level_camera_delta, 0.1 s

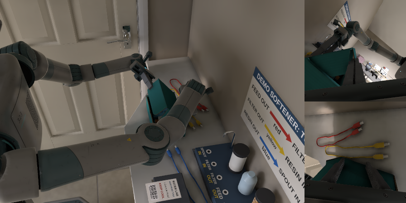R 134 924 923, -9 88 46, 16 47 -87, 72. L -9 823 972, 30 -11 -95, -65 -75 -12, 2. Base. Camera 978, 0 68 73, 100 0 0

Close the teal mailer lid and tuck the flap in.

R500500500500500500500 L498495499497500512498 B500500500
